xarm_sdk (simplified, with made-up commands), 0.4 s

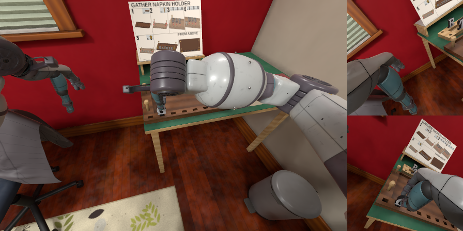R 648 -53 98, 9 2 -100, 99 -12 9, 10, tips 21 42 154, 30 70 155, 6 74 154. L 730 279 135, 0 0 -100, -100 0 0, 119, tips 22 14 152, 30 -130 154, 6 -130 154. Base. Camera 256 -18 459, 65 -15 -75, -23 -97 0
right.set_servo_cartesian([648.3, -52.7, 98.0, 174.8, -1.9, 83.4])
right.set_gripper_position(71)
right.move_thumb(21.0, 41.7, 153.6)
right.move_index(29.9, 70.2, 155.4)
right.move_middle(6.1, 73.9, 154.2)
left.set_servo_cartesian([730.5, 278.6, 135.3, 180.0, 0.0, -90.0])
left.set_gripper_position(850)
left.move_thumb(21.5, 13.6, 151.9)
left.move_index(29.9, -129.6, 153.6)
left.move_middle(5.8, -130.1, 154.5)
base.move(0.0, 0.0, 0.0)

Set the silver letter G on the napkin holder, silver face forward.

right.set_servo_cartesian([648.4, -52.7, 91.5, 174.3, -1.8, 83.4])
right.set_gripper_position(0)
right.move_thumb(22.8, 52.8, 150.4)
right.move_index(30.0, 61.8, 152.7)
right.move_middle(6.1, 71.5, 153.2)
base.move(0.1, 0.0, 0.0)
